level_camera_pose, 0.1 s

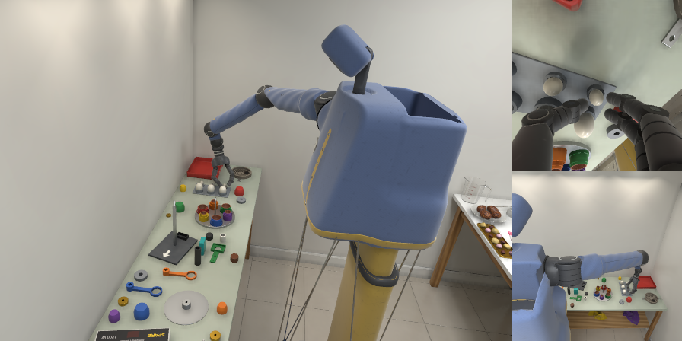R -99 1155 2052, 24 92 -30, 95 -16 26, 28, tips 0 -26 176, 15 25 178, -15 25 178. Base. Camera 1979, 4 46 89, 100 -8 0
R475789763524592470595484526028t500500500i500500500m500500500 B500500500

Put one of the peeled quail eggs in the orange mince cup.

R476789763524593471595484526029t500500501m500501500
